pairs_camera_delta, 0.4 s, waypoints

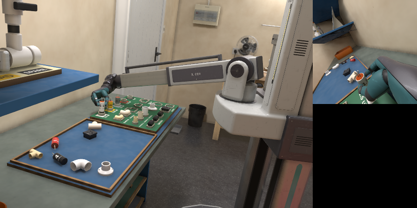R -285 0 1401, 36 69 -63, -89 5 -46, 5, tips 15 30 122, 16 67 123, 7 33 70, -8 29 64, -17 31 56. Base. Camera 1337, 11 -95 -30

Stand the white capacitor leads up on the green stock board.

position x=-1 y=+5 z=+6 grip=-5 thumb thumb_x=+1 thumb_y=+11 thumb_z=-3 index index_x=+1 index_y=-12 index_z=-2 middle middle_x=+0 middle_y=+0 middle_z=+0 ring ring_x=+0 ring_y=+0 ring_z=-2 little little_x=+1 little_y=+0 little_z=+1 | base forward=+0 left=+0 turn_left=+0.0
